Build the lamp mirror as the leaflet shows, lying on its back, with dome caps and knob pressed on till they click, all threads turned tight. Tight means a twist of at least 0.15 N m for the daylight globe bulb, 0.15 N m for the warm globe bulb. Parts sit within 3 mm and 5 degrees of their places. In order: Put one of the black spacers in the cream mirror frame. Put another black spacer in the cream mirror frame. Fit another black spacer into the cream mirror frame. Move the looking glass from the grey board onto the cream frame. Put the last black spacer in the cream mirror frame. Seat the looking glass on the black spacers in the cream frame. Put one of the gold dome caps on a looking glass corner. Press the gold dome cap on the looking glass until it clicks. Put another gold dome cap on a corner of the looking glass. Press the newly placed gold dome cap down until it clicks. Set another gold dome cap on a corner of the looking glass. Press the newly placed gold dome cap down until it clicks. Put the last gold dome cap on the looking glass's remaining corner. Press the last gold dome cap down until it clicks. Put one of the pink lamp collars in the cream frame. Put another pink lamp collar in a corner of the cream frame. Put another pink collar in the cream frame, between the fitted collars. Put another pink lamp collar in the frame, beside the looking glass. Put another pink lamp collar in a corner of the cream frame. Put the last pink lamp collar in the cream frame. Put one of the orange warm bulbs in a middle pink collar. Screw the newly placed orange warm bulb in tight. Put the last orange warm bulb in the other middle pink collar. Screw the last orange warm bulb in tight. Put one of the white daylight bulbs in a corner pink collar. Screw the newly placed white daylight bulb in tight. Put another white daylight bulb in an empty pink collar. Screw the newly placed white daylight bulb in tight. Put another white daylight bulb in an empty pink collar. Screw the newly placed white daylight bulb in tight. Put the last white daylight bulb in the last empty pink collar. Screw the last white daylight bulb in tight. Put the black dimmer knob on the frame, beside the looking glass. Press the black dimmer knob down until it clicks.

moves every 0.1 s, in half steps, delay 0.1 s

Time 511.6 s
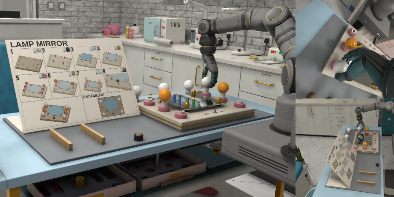C515 R564578619485589543530546416042t513512605i520566605m505566605e610515560

R500500500500510500500i500495500m500495500e503504503
R498498499500522500500t500499500i500495500m500495500e501504502
R496498501500560500500i500499500m500495500
R491498502500604500500t500504500i500498500m500498500
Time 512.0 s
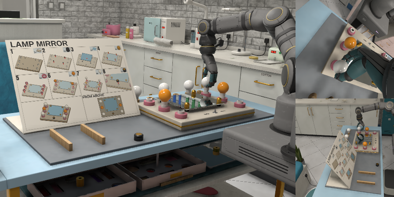C515 R564578619487589544525545415038t513511605i520562606m505561606e610515561

R489500503500640500500t501511499i499495499m500496498
R488500505500656500500t501517497i499491498m500492497
R488500507500660500500t501518497i499491498m500490497
R491498508500662500500t501518497i499489498m500489497
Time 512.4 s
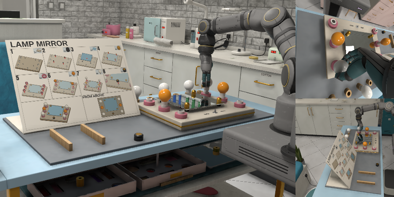C515 R564578619516589543469546416035t513513604i520561605m505561605e608515560

R493498510500662500500
R495498511500662500500e500482487
R499500512500662500500t503518497
R503500511501662502500
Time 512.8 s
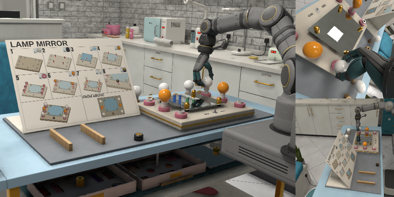C515 R563578620544589515416546471034t511513604i521560606m505560606e606513559

R505498512502662501500
R507498511502662501500t505519496
R510498507500660500500
R511500505500662500500
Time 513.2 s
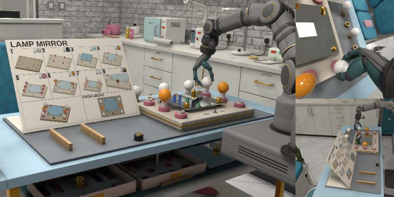C515 R563579621539589476424546547034t511513604i521560606m505561606e605509556

R512500501500662500500
R513500500500662500500
R514500496500662500500
R512500493500662500500
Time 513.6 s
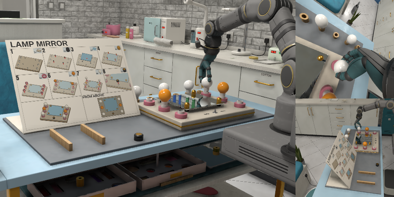C515 R564579621506589455488546588034t512514604i521560606m505561606e601505552

R511500491500662500500e472492481
R508500488499662498500e473496486
R506500487499660498500
R502500486499660498500
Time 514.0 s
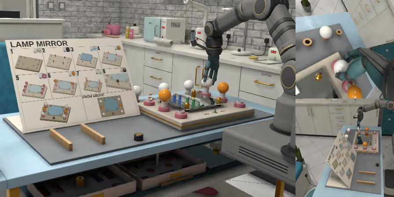C515 R565579621468589467561546565034t513514604i521560606m505561606e597503548

R500500485500660500500
R498500485500662500500
R496500486498662499500
R493500488498654499500
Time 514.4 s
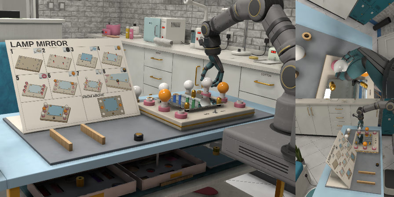C515 R565579620454589504589546495034t513514604i521560606m505561606e592504547

R492500491498612499500
R495498494498564499500
hold
hold
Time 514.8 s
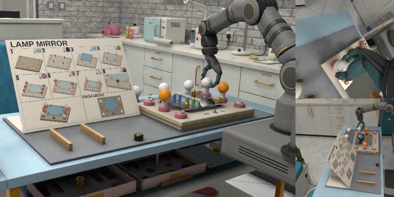C515 R565579619467589532565546439034t514514604i521561606m505561606e589506548

hold
hold
R500498500500496500500t501509499i499494499m500494499
R500498500500488500500t499500500i500499500m500499500
R501498502500448500500t500499500i500501500m500501500
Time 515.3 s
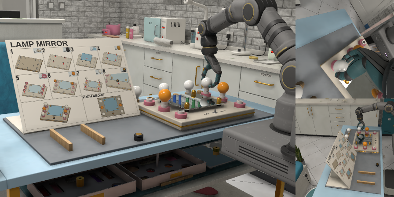C515 R565579619468589532563545437034t514514604i521561606m505561606e588506548

R504500507500406500500t500499500i500502500m500502500
R505500512500370500500t500498500i500502500m500502500
R505500512500356500500t500497500i500502500m500502500
R502500513500350500500t499494500i499508499m500508499e531488501
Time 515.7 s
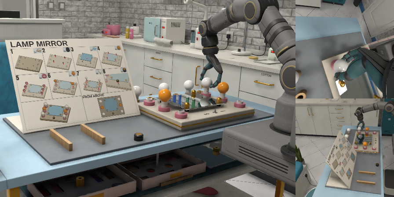C515 R565579619458589517582545466039t514512605i521564606m505563606e590505548

R499498510500350500500t499497500i499506500m500508499
R497500512500348500500t499499500m500505499
R495498511500348500500i499500500
R493500508500348500500m500499500
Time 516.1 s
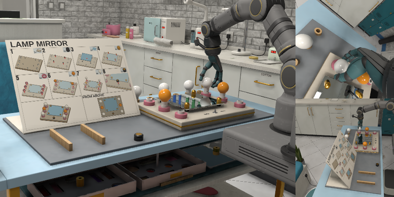C515 R564579620459589481581545537050t513508605i520570606m505571605e594503548

R492498506500350500500
R491500503499350502500
R489498503499350502500
R489500501499348502500
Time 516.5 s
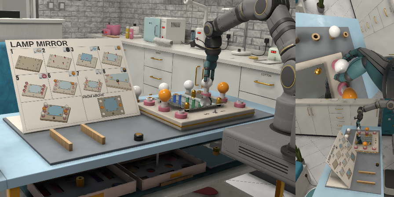C515 R564579620486589456527546585049t513508605i520569606m505570605e599504550

R490500499500348500500
R490498497502348501500
R492500493500348500500e529526527
R494498492500350500500e528528527
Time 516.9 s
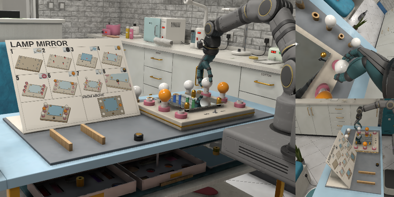C515 R563579620523589460456546577049t513508605i520569606m505570605e603506553

R497500491500350500500
R499500489499350502500
R499500489499348502500
R501500488498348499500
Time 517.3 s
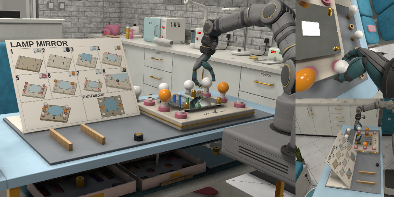C515 R563579620545589490413546520049t513508605i520569606m505570605e607511557

R503498490500348500500
R505500489500348500500
R509498492500350500500
R511500493500350500500
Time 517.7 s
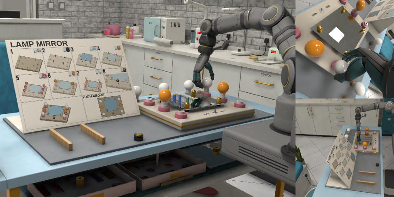C515 R563579619537589526427546449049t513508605i520569606m505570605e608514560

R509498497500356500500
R507500498498394499500
R504500499
hold
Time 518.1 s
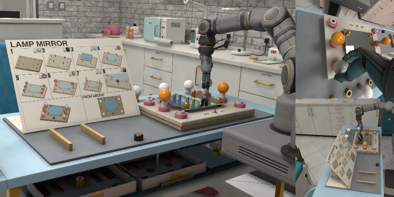C515 R564579619508589545484546413049t513508605i520569606m505570605e609515560

R500500500500494500500
hold
hold
hold
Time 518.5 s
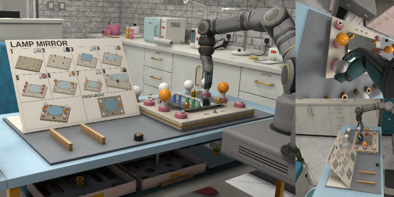C515 R564579619504589545493545411049t513508605i520569606m505570605e608515561

R502498501500502500500t500505500i500496500m500495500
R502498501500504500500
R500498500500506500500i500495500m500495500
R500500500500508500500t500499500i500495500m500495500
R498500499500510500500t500499500i500494500m500495500
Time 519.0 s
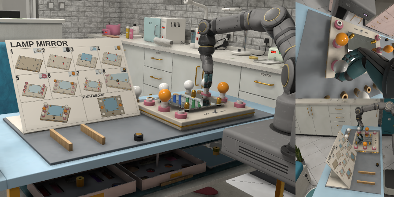C515 R564579619505589545491545411041t513512605i520565606m505565605e609515561

R498500499500520500500i500494500m500495500
R496500501500556500500i500494500m500495500e499502502
R494500505500596500500t500503499i500497499m500498499
R492500506500628500500t501512498i499494498m500495498
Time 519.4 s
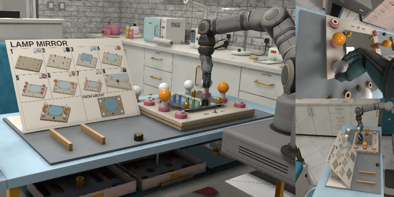C515 R564579619512589544477545414038t512510605i520560606m505561606e608515560

R491498510500642500500t502520497i499491498m500492497
R493498510500646500500t502521496i499489497m499490496
R495498511500648500500t503521496i499488497m499488496
R497498512500648500500
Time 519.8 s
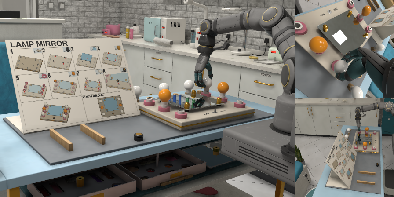C515 R563579619539589523424546454035t512513604i520560605m505561605e607514560

R499498510500648500500
R503498511502648501500e497476480
R505498510502648501500e494474479
R508498509502646501500e490472476
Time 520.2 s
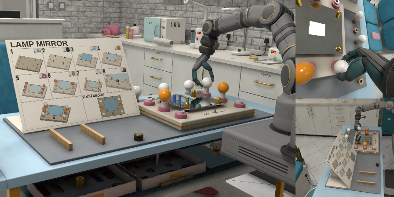C515 R563579620544589487414546523034t511513604i521560605m505560605e606511558

R508498507500646500500e483472474
R511498505500646500500e478472475
R512498503500648500500e476474474
R513498500500648500500
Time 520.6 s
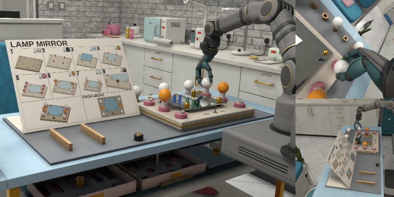C515 R563579621522589460457546578034t511513604i521560605m505561605e604507554

R513498498500648500500
R512498495500648500500
R511498493501648498500
R509498490501648498500
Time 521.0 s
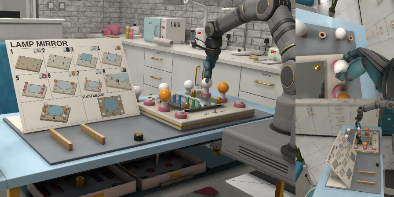C515 R564579621485589457527546585034t512514604i521560605m505560605e600504550

R508498488501644498500
R505498489500622500500
R503498490498598499500
R501498490498578499500t504520496i498487497
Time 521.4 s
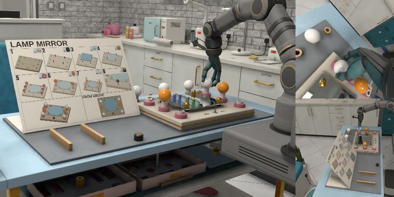C515 R565579621460589479578546544034t512514604i521560605m505560605e595503548

R498498491498570499500
R498498491500568500500
R498498491500568500500
R498498491498568499500
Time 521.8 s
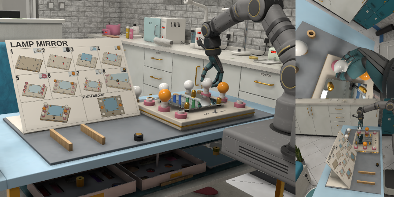C515 R565579620454589496588546510034t511514604i521560605m505561605e592504547

R497498491498568499500
R497498491498568499500
R497498491498564499500t508520496
R496498493498554499500e498506506
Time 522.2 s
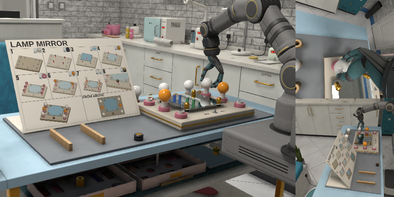C515 R565579620456589513586546478034t508514604i522559606m505561605e590504547

R495498494498540501500t511520496i496487496
R500498500500498500500
hold
hold
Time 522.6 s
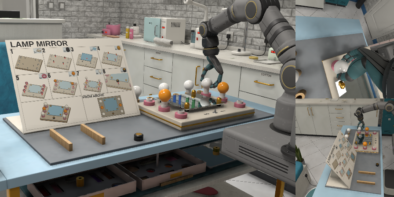C515 R565579620459589519582545464034t509514604i521560605m505561605e590505548

Rt512520496
hold
Rt510519497i498488497m500489497
Rt504508499i499494499m500495499
Rt499500500i500501500m500501500
R500496500t500499500
R500496500t500498500i500501500m500501500
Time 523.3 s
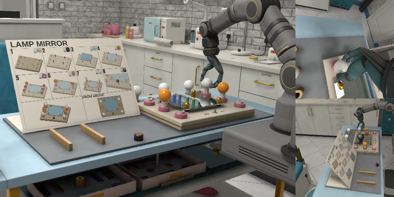C515 R565579620458589517583545469037t510513604i521561606m505562606e591505548

R500482500t501498500i499502500m500501500
R500464500t500496500i499503500m500503500
R499440504500494500500t501492500i499511499m500511499
R496422507499484498500t502488500i499517498m501516498
